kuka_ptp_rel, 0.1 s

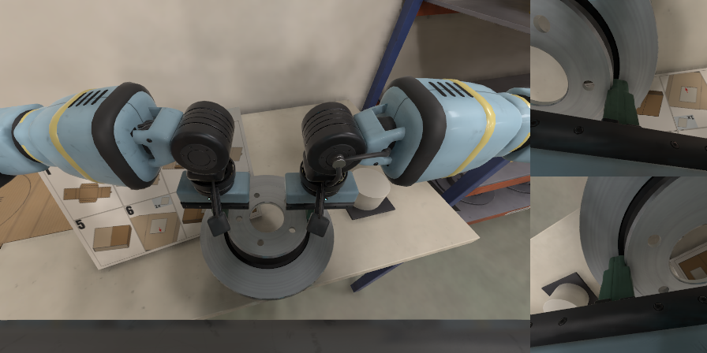R joints 119 30 -97 120 -87 87 -89, 387 -95 153, -1 -5 -100, 1 100 -5, 0. L joints 113 28 -90 119 90 -93 92, 388 86 155, -1 5 -100, -1 100 5, 0. Torso joints 432. Base. Head 0 50. Camera 180 0 537, 64 0 -77, 0 -100 0

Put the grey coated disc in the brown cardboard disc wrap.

R: PTP_REL {A1 0.00, A2 -0.13, A3 -0.01, A4 -0.12, A5 0.02, A6 0.02, A7 0.01}
L: PTP_REL {A1 -0.03, A2 0.12, A3 0.00, A4 0.03, A5 -0.01, A6 0.03, A7 -0.10}
L: GRIP(0.1)
SET_base({forward -8.0, left 17.4, turn_left 0.88})
